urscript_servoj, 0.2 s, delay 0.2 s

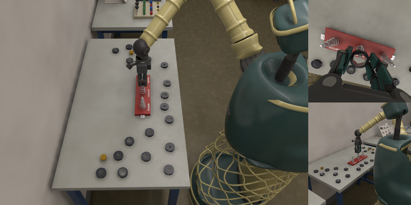R joints 143 36 28 117 -59 -55 42, 651 -232 132, 1 0 -100, 10 -99 0, 48. Torso joints 613. Base. Camera 509 769 1153, 5 -64 -77, -100 -8 1
servoj([2.4884, 0.6247, 0.4913, 2.0468, -1.0246, -0.9517, 0.7380])
rq_move(146)
set_torso([0.613])
set_base([0.000, 0.000, 0.0000])

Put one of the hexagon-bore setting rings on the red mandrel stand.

servoj([2.3938, 0.5999, 0.4513, 2.0563, -1.1105, -0.8411, 0.7977])
rq_move(168)
set_base([0.000, 0.000, 0.0003])
